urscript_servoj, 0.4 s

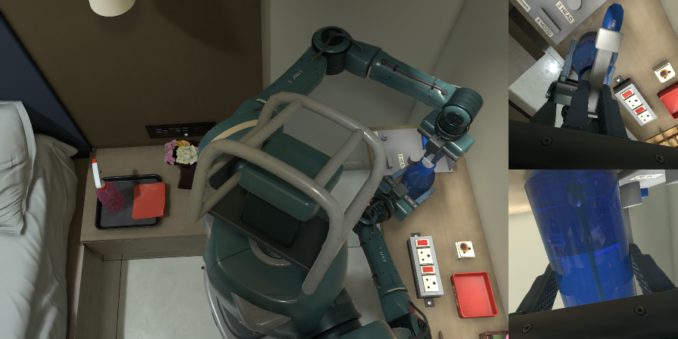R joints 36 0 -87 75 -46 -63 96, 497 125 886, 95 25 -20, -25 97 1, 74. L joints 86 31 -85 91 88 -93 -102, 490 122 1040, -1 -1 -100, 31 -95 1, 12. Torso joints 473. Base. Camera -89 -228 2110, 15 41 -90, 92 -40 -3
servoj([0.6236, 0.0068, -1.5182, 1.3165, -0.8034, -1.0970, 1.6791]) # right
rq_move(83) # right
servoj([1.5094, 0.5458, -1.4868, 1.5930, 1.5310, -1.6214, -1.7858]) # left
rq_move(228) # left
set_torso([0.473])
set_base([0.000, 0.000, 0.0000])

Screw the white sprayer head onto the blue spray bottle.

servoj([0.6238, 0.0075, -1.5186, 1.3183, -0.7986, -1.0972, 1.6743]) # right
rq_move(97) # right
servoj([1.5053, 0.5458, -1.4892, 1.5910, 1.5269, -1.6168, -1.7951]) # left
rq_move(181) # left
set_base([0.000, 0.000, 0.0004])
